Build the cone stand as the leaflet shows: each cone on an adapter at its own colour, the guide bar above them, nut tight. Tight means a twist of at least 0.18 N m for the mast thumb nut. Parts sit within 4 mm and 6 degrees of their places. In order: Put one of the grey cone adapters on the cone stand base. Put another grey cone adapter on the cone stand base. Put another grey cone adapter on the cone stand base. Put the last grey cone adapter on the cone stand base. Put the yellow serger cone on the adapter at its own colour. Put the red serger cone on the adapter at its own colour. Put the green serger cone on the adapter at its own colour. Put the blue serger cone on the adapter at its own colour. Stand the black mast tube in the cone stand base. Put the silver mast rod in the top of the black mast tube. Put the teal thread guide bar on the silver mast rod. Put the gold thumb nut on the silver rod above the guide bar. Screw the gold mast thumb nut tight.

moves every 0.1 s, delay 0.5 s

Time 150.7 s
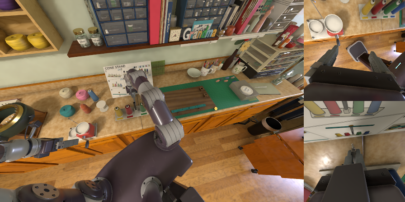C557 R452693400500600499596501527013e479592353 L389639282526590535597477488094e416534241 E462556

hold
hold
R501498499
hold
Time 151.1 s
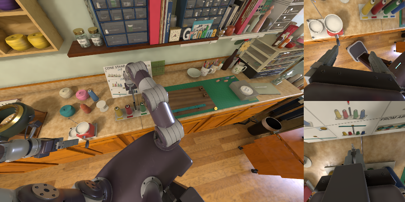C556 R451682401495599513596501527013e480580349 L389639283526590535597477488094e416534241 E462556

hold
hold
hold
R500499499
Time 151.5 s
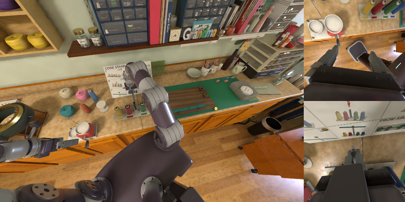C557 R451682401496599513596500527013e480579348 L389639282526590535597477488094e416534241 E462556

R500499499
hold
hold
B498497500
B493487500
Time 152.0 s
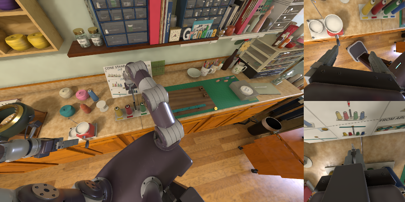C557 R451682401496599513596500527013e480579348 L389639282525590535597477488094e416534241 E462556

B487473499
B481461498
B477454498
B475450498
B477452498
B481460499
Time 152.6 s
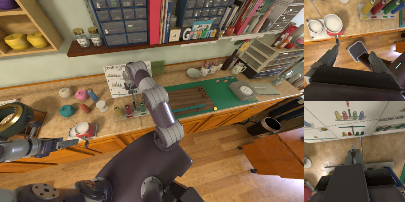C556 R452682402496599513596500527013e482579349 L390639283526590535597477488094e419534241 E462556

B486471499
B492485499
hold
hold
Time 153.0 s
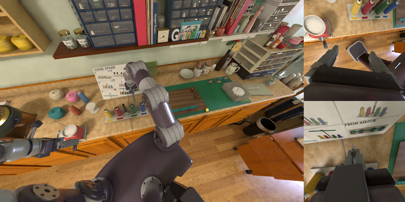C557 R451682401495599513596501527013e481579349 L389638282525590535597478488094e418534241 E462556

hold
hold
R504499500
hold
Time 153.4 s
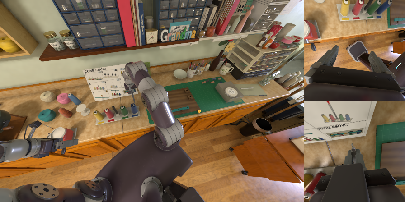C557 R450682401495599513596501527013e477579347 L388638282525590535597478488094e414535240 E462556

hold
hold
hold
R502498499
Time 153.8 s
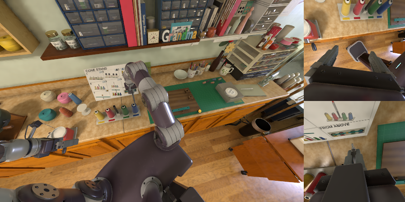C557 R452682402496599513596500527013e481579349 L390639283526590535597477488094e417534241 E462556

R513496500504502503500
R525493502509503506500
R537489504513505508500
R545486505516507508500
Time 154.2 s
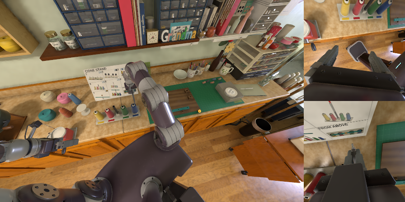C557 R451682401496599513596500527013e480579348 L389639283525590535597477488094e416534241 E462556

R546487505517507507500e530484488 Le499500502
R543489504516507505500e528495483 Le499499501
R545489505517508504500
R550488507519509503500
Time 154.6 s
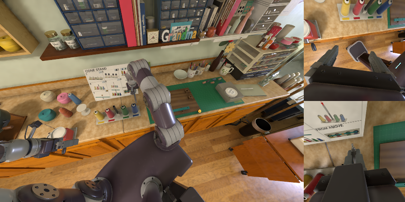C557 R459681402490597523597504524013e487572346 L389639282526590535597477488094e417534241 E462556

R554488507521510502500
R555489506521510501500
R555489506521511500500
R554489506522512499500
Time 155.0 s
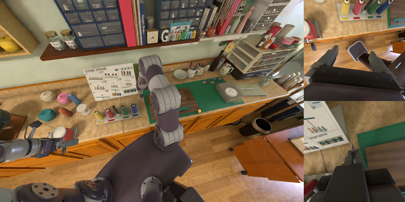C557 R475676405485588545598509516013e497567342 L389638283525590535597477488094e416534241 E462556

R554489505522512497500
R556489504522512496500
R556490504522512495500
R556491503521512494500
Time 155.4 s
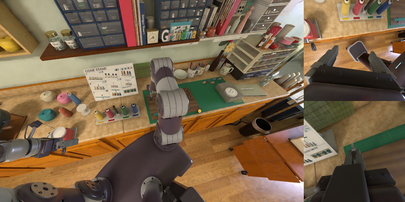C557 R501670408491567574599509504013e511569338 L389638283526590535597477488094e416534241 E462556

R556492503520512493500
R554492502520512493500
R543499501516510494500
R528508500510506495500
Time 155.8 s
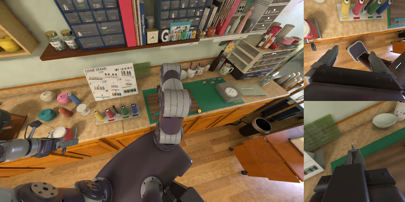C557 R522666410505543590599507492013e519575339 L389638283526590535597477488094e416534241 E462556

R514515499505503497500
R505519499
R501515500
hold
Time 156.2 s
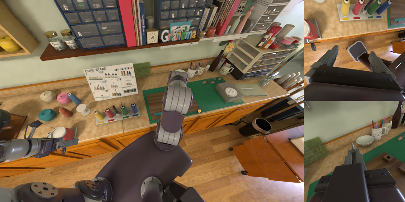C557 R549663412525509596597502474013e531592342 L389638283525590535597477488094e415534241 E462556

R499500499
hold
hold
hold
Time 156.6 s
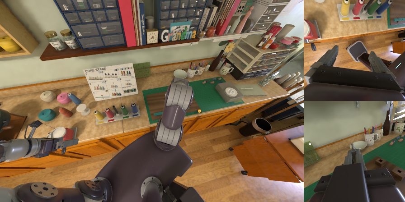C557 R554669412529502596596500471013e533600343 L389638283525590535597477488094e415534241 E462556

R500501499
R500502499
R500501499
hold
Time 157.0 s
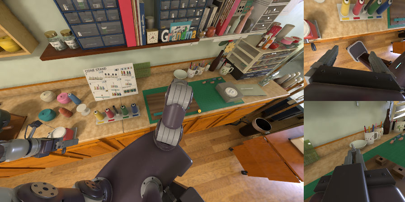C557 R554670412529502596596500471013e533602343 L389638283525590535597477488094e416534241 E462556

hold
hold
hold
hold
